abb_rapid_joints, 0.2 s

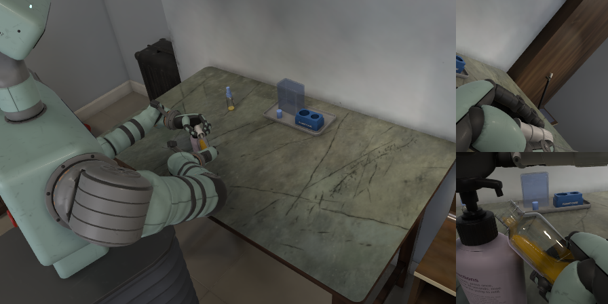R joints 54 -9 -88 53 149 54 -39, 442 229 45, 22 73 -65, 96 -26 3, 0, tips -6 14 97, 17 29 65, 5 24 60. L joints 11 16 12 81 132 -96 29, 423 191 169, -28 -96 -3, -96 28 0, 14, tips 14 -25 104, 17 -51 105, 4 -53 105. Torso joints 303. Base. Camera -11 -693 887, 39 66 -64, 79 -60 -14
T_ROB_R: MoveAbsJ [54.4,-8.5,-88.3,53.4,148.9,54.3,-38.6], vmax, fine, tool0;
T_ROB_R: g_MoveTo 0.0;
T_ROB_R: Set_thumb [-6.3,13.9,97.4];
T_ROB_R: Set_index [17.1,28.9,65.0];
T_ROB_R: Set_middle [4.6,24.0,59.9];
T_ROB_L: MoveAbsJ [10.7,16.2,11.8,80.8,131.9,-95.8,28.6], vmax, fine, tool0;
T_ROB_L: g_MoveTo 13.7;
T_ROB_L: Set_thumb [14.1,-25.4,103.9];
T_ROB_L: Set_index [17.0,-51.0,104.6];
T_ROB_L: Set_middle [3.8,-52.6,105.3];
Set_torso [302.8];
Set_base [0.0,0.0,0.0];

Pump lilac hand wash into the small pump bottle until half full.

T_ROB_R: MoveAbsJ [54.5,-8.5,-88.1,54.1,149.9,55.2,-39.4], vmax, fine, tool0;
T_ROB_R: g_MoveTo 2.0;
T_ROB_R: Set_thumb [-5.9,14.3,97.6];
T_ROB_R: Set_index [17.3,30.6,58.5];
T_ROB_R: Set_middle [4.5,26.7,54.1];
T_ROB_L: MoveAbsJ [10.5,16.4,11.6,81.9,133.2,-95.4,30.3], vmax, fine, tool0;
T_ROB_L: g_MoveTo 0.5;
T_ROB_L: Set_thumb [14.7,-41.4,98.9];
T_ROB_L: Set_index [16.6,-42.8,102.0];
T_ROB_L: Set_middle [4.3,-44.9,102.3];
